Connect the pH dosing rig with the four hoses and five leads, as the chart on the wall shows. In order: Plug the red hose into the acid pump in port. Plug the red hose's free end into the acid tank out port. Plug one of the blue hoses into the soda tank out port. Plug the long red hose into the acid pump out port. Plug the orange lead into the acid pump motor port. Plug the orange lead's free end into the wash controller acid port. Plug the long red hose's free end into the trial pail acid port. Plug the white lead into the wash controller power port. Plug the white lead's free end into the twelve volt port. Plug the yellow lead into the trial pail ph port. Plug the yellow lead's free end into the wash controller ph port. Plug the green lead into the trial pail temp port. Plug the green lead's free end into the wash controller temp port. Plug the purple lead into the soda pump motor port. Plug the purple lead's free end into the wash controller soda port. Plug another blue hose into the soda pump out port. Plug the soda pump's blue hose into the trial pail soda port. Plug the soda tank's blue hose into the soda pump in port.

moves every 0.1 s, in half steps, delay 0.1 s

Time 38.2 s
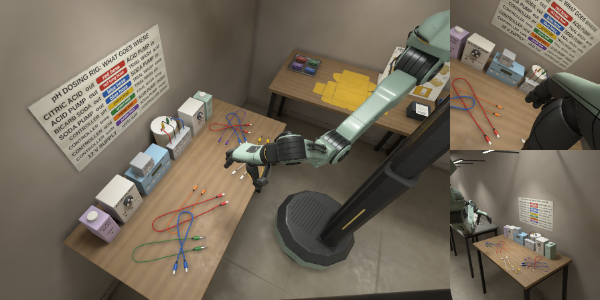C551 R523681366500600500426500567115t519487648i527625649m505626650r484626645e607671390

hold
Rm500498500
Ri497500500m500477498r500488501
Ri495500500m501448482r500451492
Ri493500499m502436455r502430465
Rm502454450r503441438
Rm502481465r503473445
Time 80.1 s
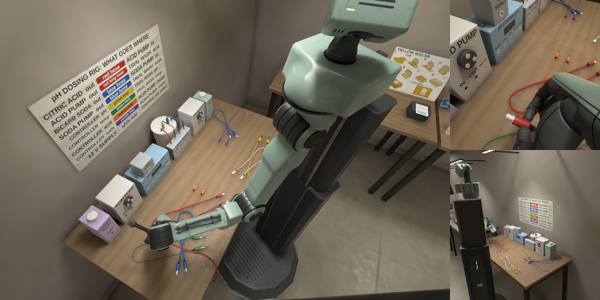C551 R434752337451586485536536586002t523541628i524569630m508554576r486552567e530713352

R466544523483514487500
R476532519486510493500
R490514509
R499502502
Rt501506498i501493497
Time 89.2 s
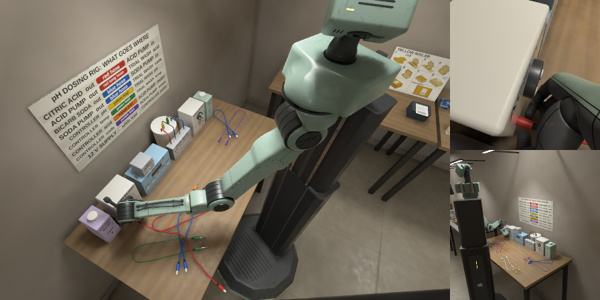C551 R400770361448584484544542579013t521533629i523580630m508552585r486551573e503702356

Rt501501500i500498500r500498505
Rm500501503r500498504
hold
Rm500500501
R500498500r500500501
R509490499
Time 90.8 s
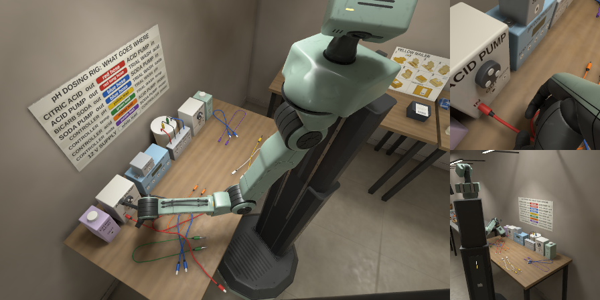C551 R422759354459586471521540589012t522534629i523578630m508553589r487548580e524712358

R574494451503420491500
R574494451506418489500
R575494449508416490500
R577494448509416493500
R577494448509414493500
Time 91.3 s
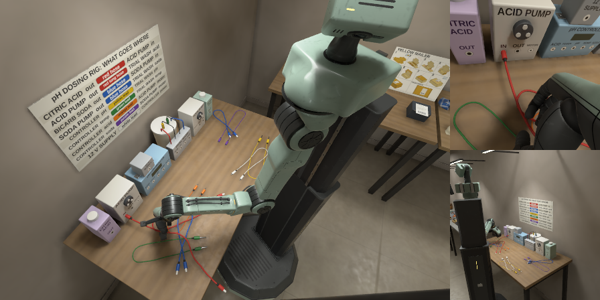C551 R447757338501591460448535578012t522534629i523578630m508553589r487548580e547717362

R575492447511414493500
R576492445512416496500
R575494447511418498500
R573496448509420499500
R562496455506434500500
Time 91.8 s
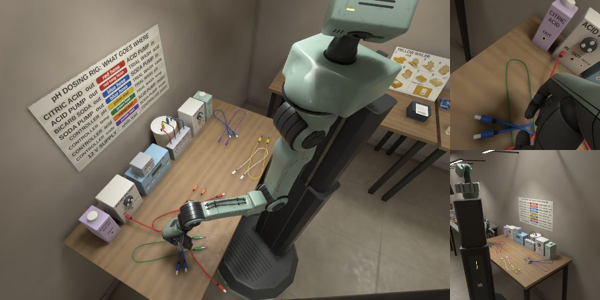C551 R467756326526595481409531528012t522534629i523578630m508553589r487548580e556717364

R547496466506450500500
R527498480504468500500
hold
hold
hold
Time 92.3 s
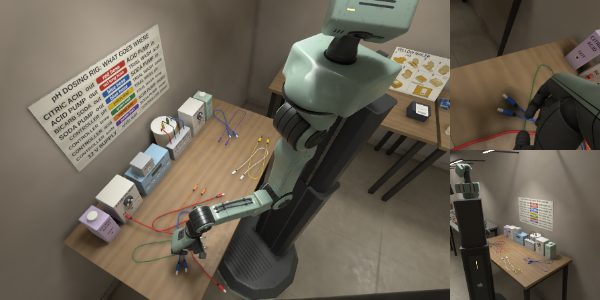C551 R476755321530595495405530498012t522534629i523578630m508553589r487548580e561717367

R500500500
hold
B500500495
B501500488
B502500480
B503500472
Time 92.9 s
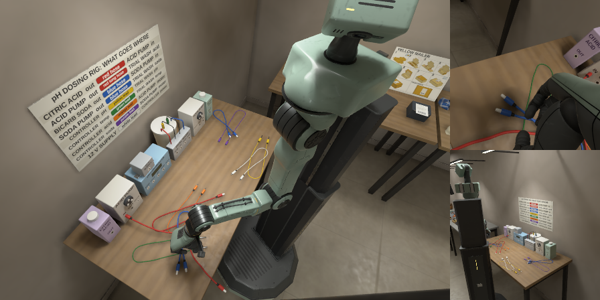C551 R475755323530595494405530501012t522534629i523578630m508553589r487548580e560717367

B503500465
R499500502 B503500459
B503500454
B504500449
B505500444
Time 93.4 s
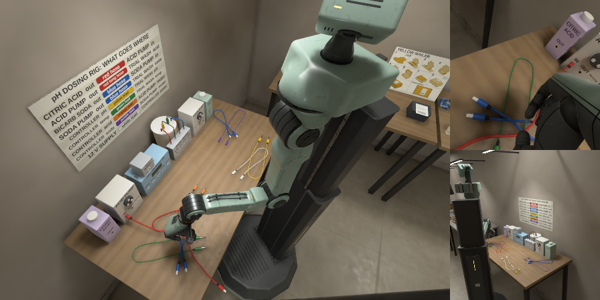C551 R466755338529595489406530515012t522534629i523578630m508553589r487548580e557717368

B505500440
B505500437
B506500436
B506500434
B506500433
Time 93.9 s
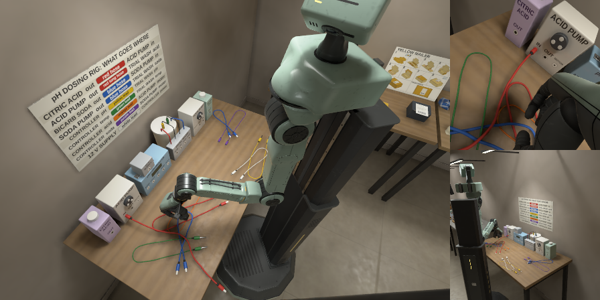C551 R458755360526595483411530535012t522534629i523578630m508553589r487548580e554717370

B505500434
B505500436
B505500438
B505500441
B505500444
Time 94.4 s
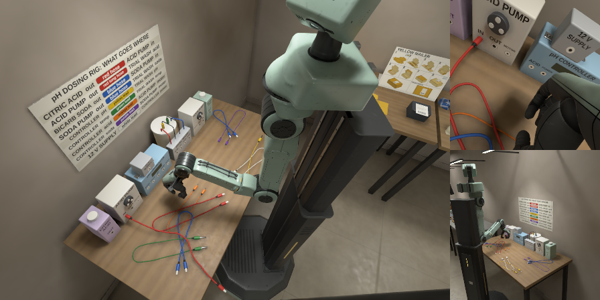C551 R456755390520595477424530558012t522534629i523578630m508553589r487548580e550717374

B505500449
B504500455
B503500461
B503500467
B502500474
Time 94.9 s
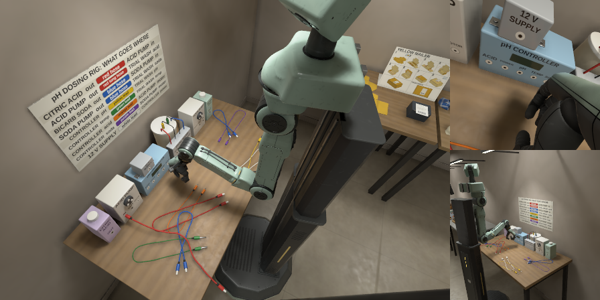C551 R458755408516595474435530569012t522534629i523578630m508553589r487548580e548717376

B502500481
B501500489
R499500497
hold
hold
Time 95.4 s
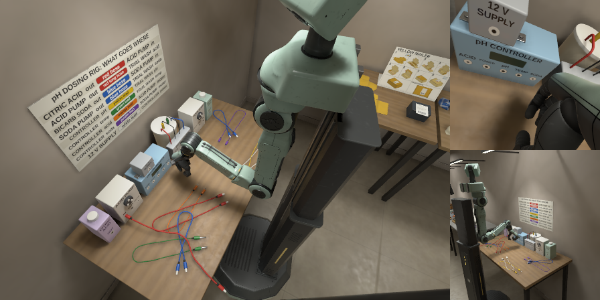C551 R459755415515595473439530573012t522534629i523578630m508553589r487548580e548717377

hold
hold
R500482500
R501466498
R497466486500498500500
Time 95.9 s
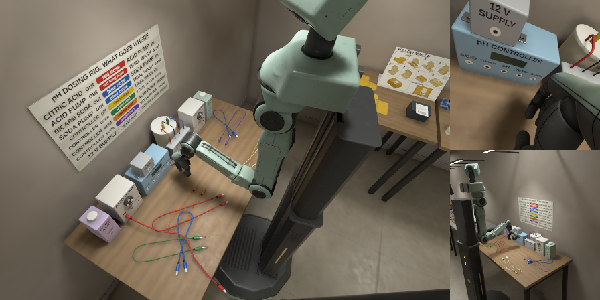C551 R459754414515595473439530573012t522534629i523578630m508553589r487548580e548717378

R492476469502494501500
R487486442503490503500
R483490415502486505500
R482492399502484505500
R482496395504482506500
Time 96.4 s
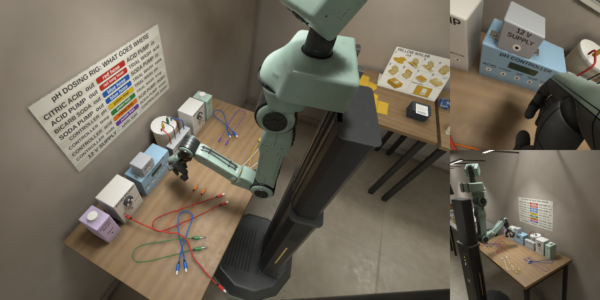C551 R457747402514596476433527569012t522534629i523578630m508553589r487548580e549717378

R486498394505476504500
R490500394504472501500
R499500395506468502500
R506502393506464500500
R514502394509460499500
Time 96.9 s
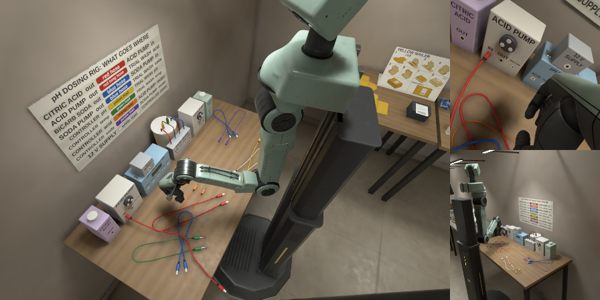C551 R454747373515598486418520553012t522534629i523578630m508553589r487548580e551717381

R520502394509456499500
R525504394511452500500
R531508394513448500500
R537510394510446502500
R544518395507444505500
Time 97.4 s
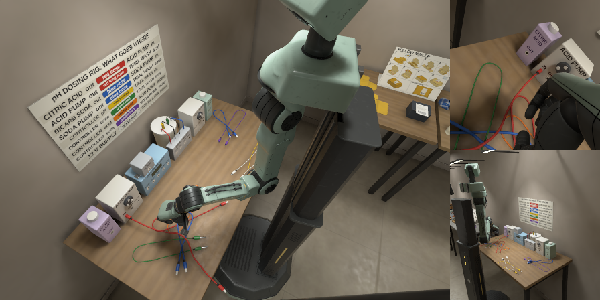C551 R461748342516598508402516511012t522534629i523578630m508553589r487548580e549717383

R550526399504440508500
R560540409497440509500
R565552422488442510500
R569560440478446509500
R567564457473450505500
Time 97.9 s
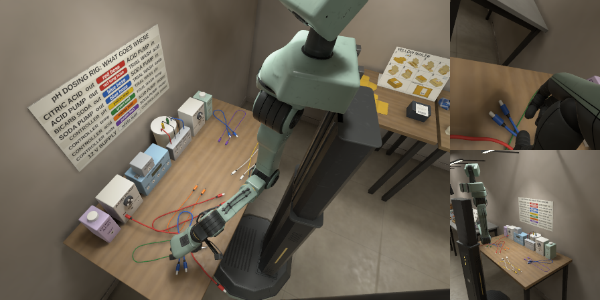C551 R474756319502599514408507463012t522534629i523578630m508553589r487548580e553716391

R556556470474458501500
R543548476478468501500
R525538484485482499500
R513530494492492499500
R504516500
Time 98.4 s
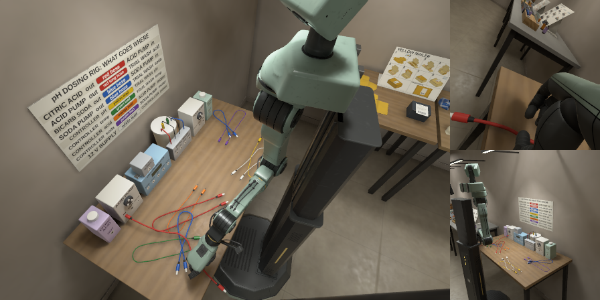C551 R488770310498600496426496433012t522534629i523578630m508553589r487548580e562713403

hold
hold
R497518497
R496534494500498500500
R495538496
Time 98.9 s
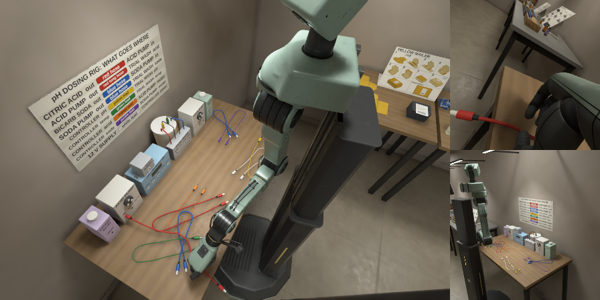C551 R488774309499600494427495432012t522534629i523578630m508553589r487548580e562713403

R497536497
R498522499
R500508500
hold
hold
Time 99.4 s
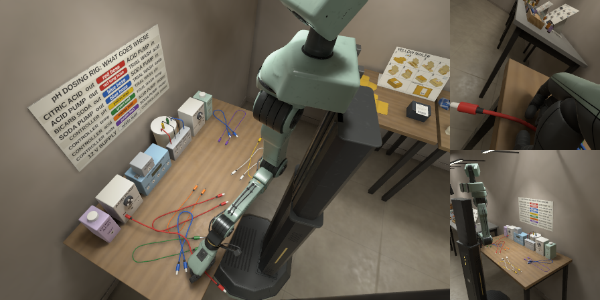C551 R487781308499600494427495432012t522534628i523578630m508553589r487548580e561713401

Rt500501500i500498500
Rt500505500i501495500
hold
Ri500495500
Ri500495500
Rt500501501i500495500
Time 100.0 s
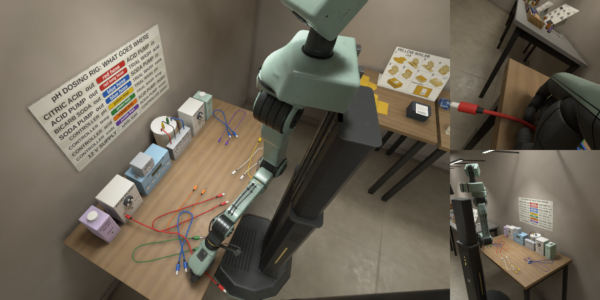C551 R487781308499600494427495432005t522539628i524573630m508553589r487548580e561713401

Rt500501501i501495500
Rt500503500i501495500
Rt500504500i501495500
Rt500504500i500495500
Rt500504501i500496500
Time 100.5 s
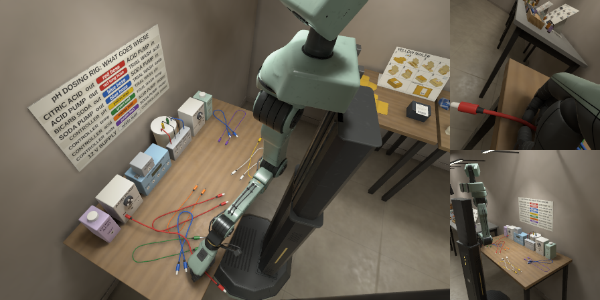C551 R487781308499600494427495432000t522542628i525565630m508553589r487548580e561713401

Rt500504500i500496499
Rt501500500i500499500
Rt501502499i501497499m500500499r500500499
Rt501505498i501495497m500500496r500500497
Rt501507497i501493496r500500496
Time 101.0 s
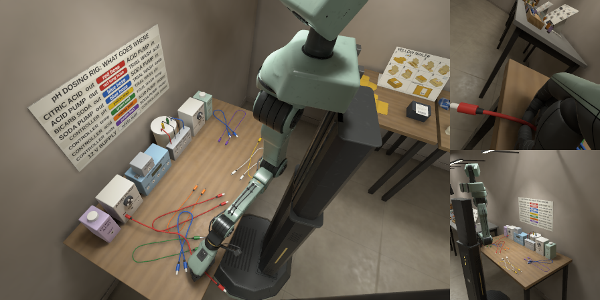C551 R487781308498600494427495432000t522543629i525563631m508553589r487548579e561713401

Rm500500496r500500496
Ri501494497m500500496r500500496
Rm500500496r500500497
Rm500500496r500501497
Rm500500496r500501497
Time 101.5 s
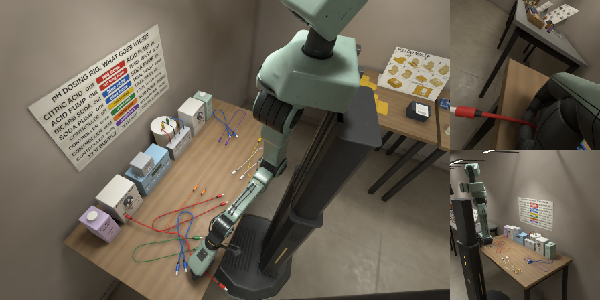C551 R487781308499600494427495432000t522544628i525563630m508553583r487548574e561713401

Rm500500496r500501497
Rm500500497r500501497
Rm500501497r500501497
Rr500501498
Rr500502499
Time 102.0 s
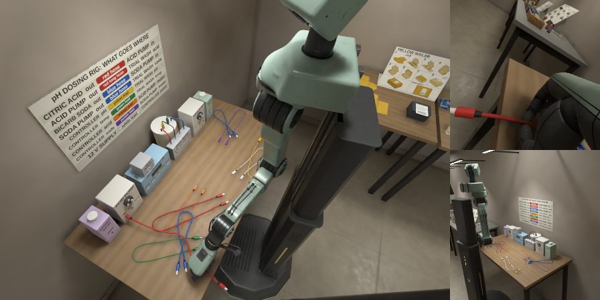C551 R487781308499600494427495432000t522544628i525563630m508553577r486550569e561713401

hold
R499498502
R497484503500504500500
R493466502500506500500
R481454499500512500500
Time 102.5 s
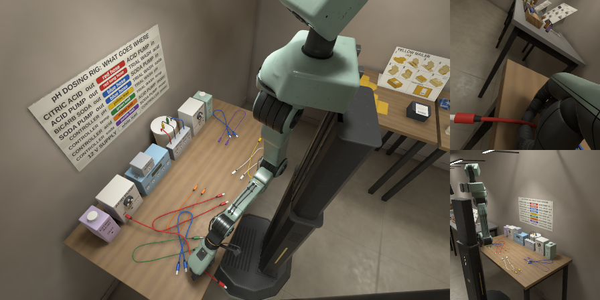C551 R487779309499600494426495433000t522544628i525563631m508554576r486552568e562713401

R468454499500520500500
R455462496500528500500
R443472492500534500500
R438480490502538501500
R435486491502540501500
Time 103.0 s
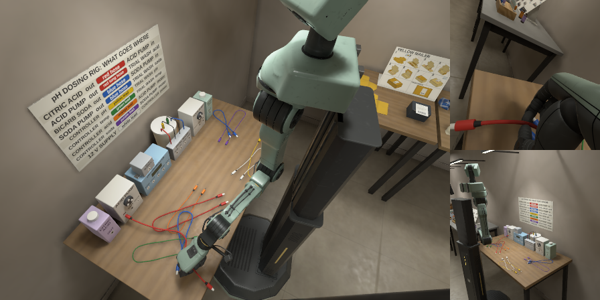C551 R475769308497600494412495453000t522544628i525563631m508554576r486552568e558715397

R433494496502542501500
R434500505500542500500
R436508512500540500500
R437516519501540503500
R441518521501538503500
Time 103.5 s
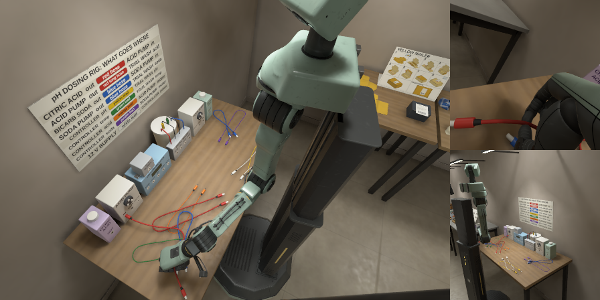C551 R455769309496600496400495495000t522544628i525563631m508554576r486552568e545717382

R445518520502536501500
R453516519502532501500
R462512516502526501500
R479506509
R495502502
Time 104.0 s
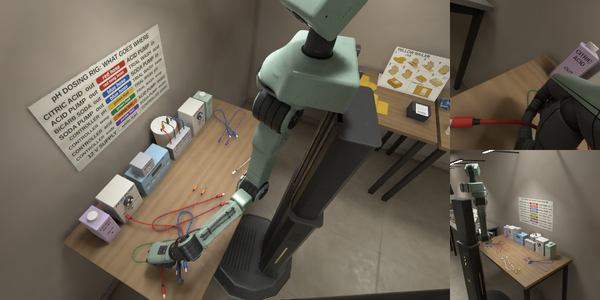C551 R444773314495600497402495520000t522544628i525563631m508554576r486552568e539717375

hold
hold
R500512500
R500522500
R500516500
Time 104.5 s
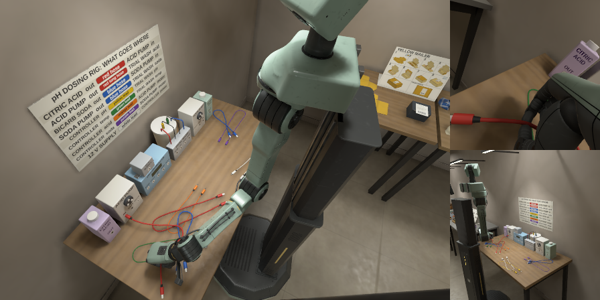C551 R444775314495600498402495520000t522544628i525563631m508554576r486552568e538717374

hold
hold
R502500501500502500500t501505499i501494498
Rt500495510i498506510m500499503r500499502
Rt502467522i495536521m500499507r500497507
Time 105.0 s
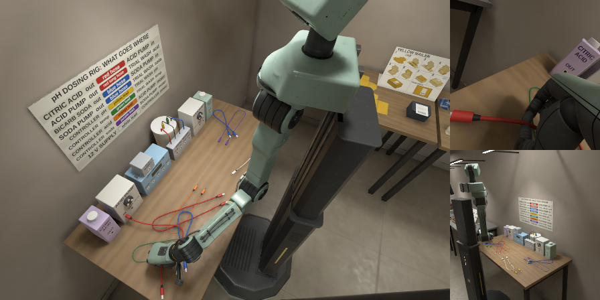C551 R444776314494600498402495521000t522543629i525563631m508554576r486552568e538717374

Rt496450517i494556516m500499511r500499508
Rt498454507i497547505m500500507r500499507
Rt497468499i500523498m499500507r500499506
R502508501t499480496i501509498
Rt500486496i501505499
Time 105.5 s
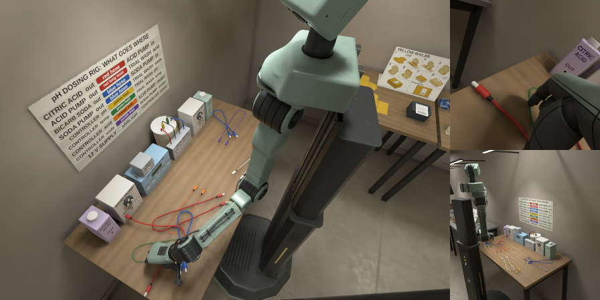C551 R444776314495600498402495521077t520491648i519622649m508552588r487549579e538717374

Rt500489495
Rt500494497
Rt500499499
Rt500505503
Rt500507503
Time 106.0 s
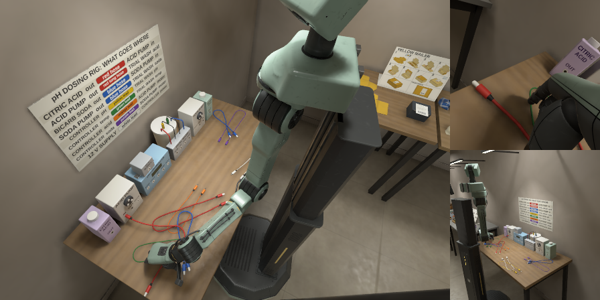C551 R444776314494600498402495521090t519479644i520625648m507552590r487549580e538717374

Rt500506503
Rt500506502
hold
hold
Rt500504501
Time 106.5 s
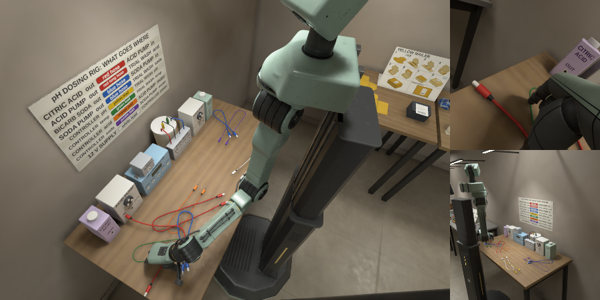C551 R444776314495600498402495521083t520486647i520625648m507552590r487549580e538717374

hold
Rt500503501
Rt500502501
R500500500t500504501i500499500
R498486499t500506501i500496501
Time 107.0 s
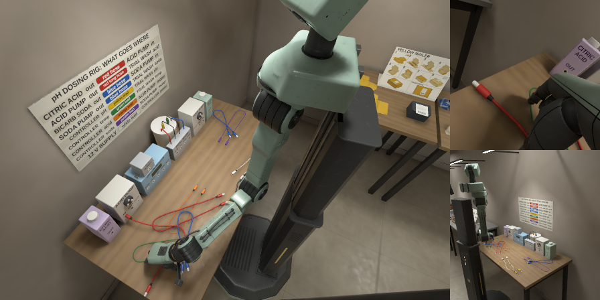C551 R444776314495600498402495521081t520488648i520625649m507552590r487549580e538717374

R498468499t500509501i500493502
R498460499t500509500i500491501
R499462497497500501500t499510500i499489501
R489478483491502501500t499510500i499490500
R478498466484506503500t500510500i500490500
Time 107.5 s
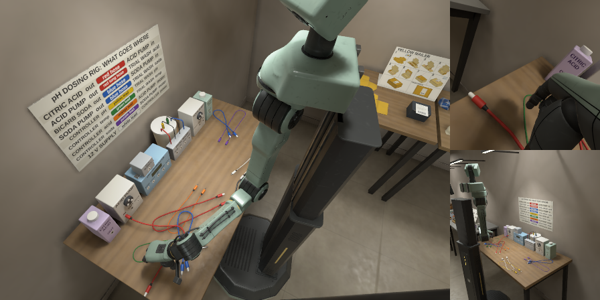C551 R444768313494600496402495521061t519502649i520612650m507552590r487549580e538717374

R477514466484508503500t500509497i500490498
R486522475489506502500t501510490i500490492
R494516487493502502500t502511484i501490487
Rt502508486i502491484
Rt501506489i502492488
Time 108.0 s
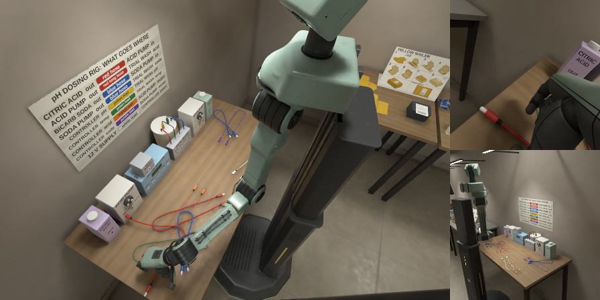C551 R439771306492599486404496526034t521520636i520594639m507552590r487549580e535716371

Rt501506495i502491494
Rt500508497i501491498
Rt501509499i501495499
Rt500507500i501495500
Rt500502500i500496500
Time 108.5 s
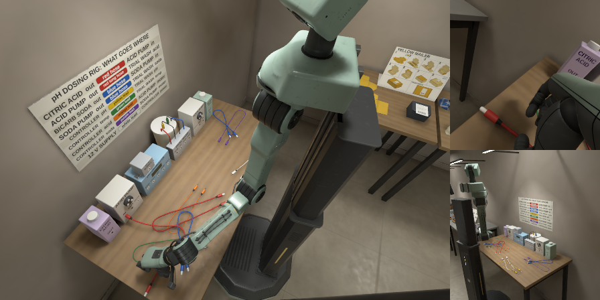C551 R439771306492599486403496526017t522531629i523582630m507552590r487549580e535716371

hold
Rt500501500
Rt500503500i500499500
R495500492498502499500t500500499i500497499m500500499r500500499
R489502477495508502500t500501500i500499500m501500500r500499500
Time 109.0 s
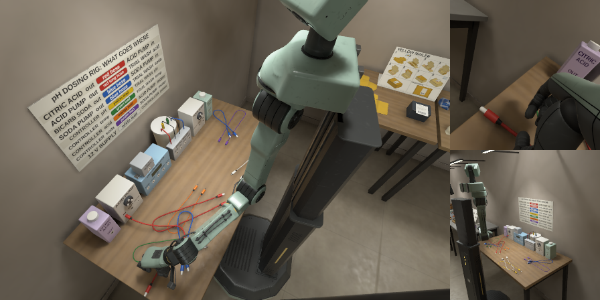C551 R439771306492599486404496526012t522534629i523578630m507552590r487549580e535716371

R484506462492512504500t500501500i500499500r500500499
R481508453492516505500t500503499i500497499m500500498r500500498
R483510455492514505500t500501500i500501500m499500500r500500501
R491516473495508502500m500500501r500500501
R497520490t500499501
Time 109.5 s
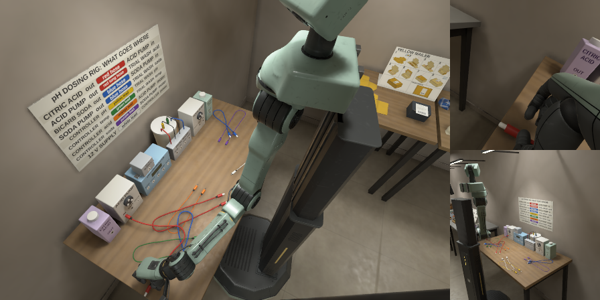C551 R435773295487597480407495537010t522536628i524577630m508552589r487548579e530715364

R498524499
R499530502
R500532500
R501524498
R500510500
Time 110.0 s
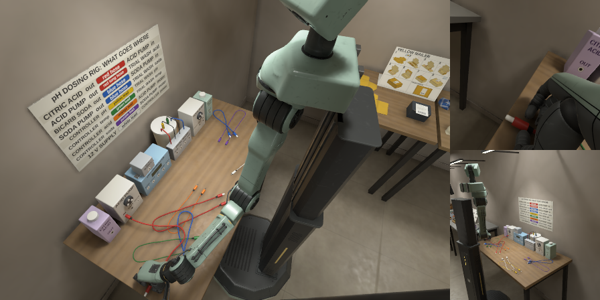C551 R435781294487597480408495538011t522535629i523578630m508552590r487548580e528714362

R501504503
R501504503500502500500
hold
R500504500
Rt499503500i500497500
Rt500504500i501495500
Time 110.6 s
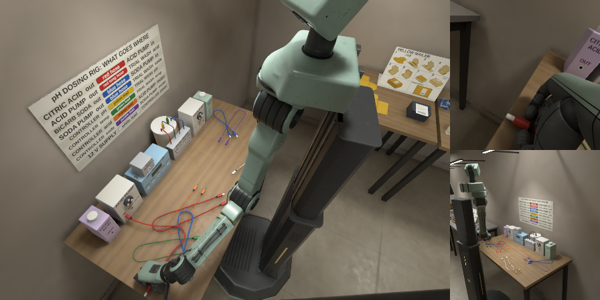C551 R435781294486597479408495539011t522535628i523578630m508552590r487548580e528714362

R497506501
Rt500503501i501495500
Ri500495500
Ri500495500
Rt500502501i499500500
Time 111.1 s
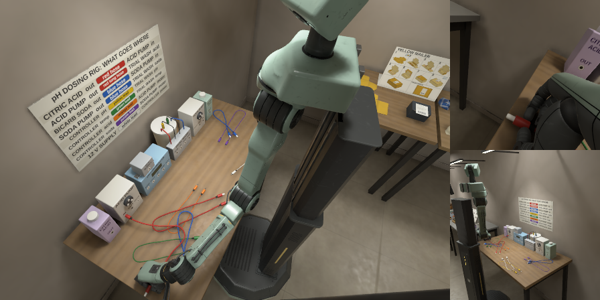C551 R435781294486597479408495538003t523539628i524571631m508552590r487548580e528714362

Rt500501499i501497498m500500499r500500499
Rt501506497i502492496m500500496r500500496
Rt501510495i503488494
Ri502490495m500500496r500500496
Rt501512496i501489495m500500496r500500497
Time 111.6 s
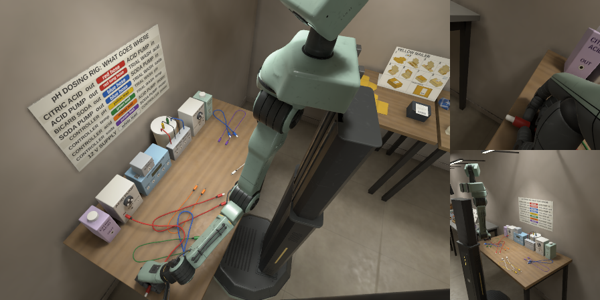C551 R435781294486597479408495539001t523540627i526568630m508552587r487548576e528714362

Rm500500496r500500497
Rm500500496r500501497
Rm500500496r500501497
hold
Rm500500496r500501497
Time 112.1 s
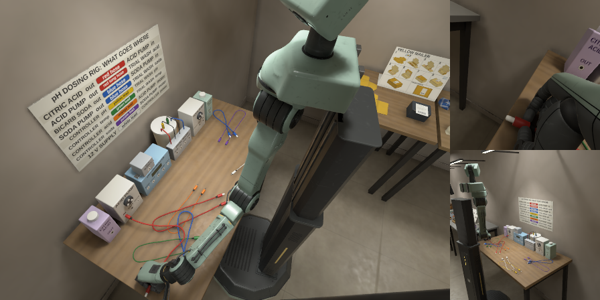C551 R434781294486597479408495539000t523541627i525568630m508552580r487549571e528714362

hold
R499498502t501510496i502490495m500501498r500501498
R501480503m500502499r500501498
R499462504500504500500t501508497i501491496r500501499
R494456511499514497500t501504499i501495498m500501499r500501499
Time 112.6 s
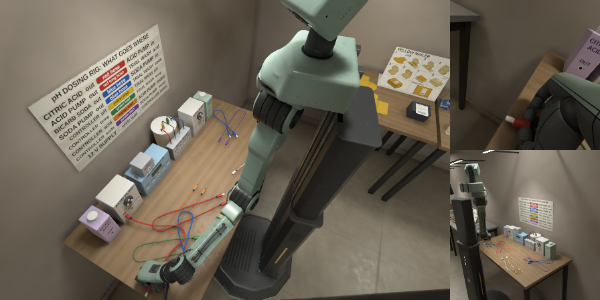C551 R434780294486597480408495539001t522541627i525568630m508553576r486551568e528715362

R487456523496530492500t501503499i501497498
R478452537492548488500t501504499i501496498
R469452548489564485500t501505498i501495497
R465460560487576484500t501506498i501494497
R464470563482580485500t501507497i501493496
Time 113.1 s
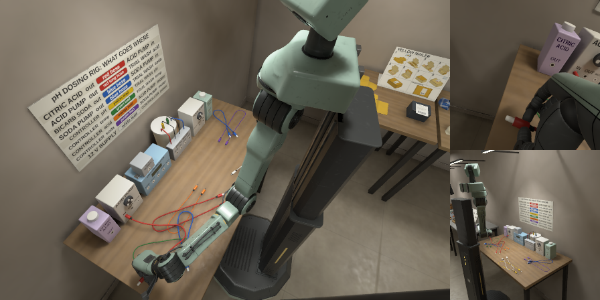C551 R429766304486596478433507573002t522540628i525569631m508554575r486552567e520712357

R464482563481582489500t501508497i501492496
R462494563480584490500
R461500564479584494500
R461504564479582499500
R463510559480578503500
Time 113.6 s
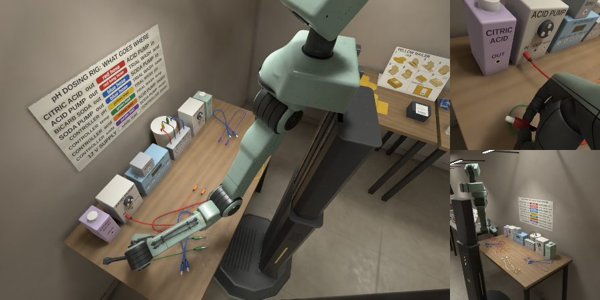C551 R418763321474593473505529595001t522541628i524568630m508554575r486552567e505707355

R468512552482568504500
R474512541486552503500
R478516530492534504500
R480526518497516503500
R486528510t502507497i501493496
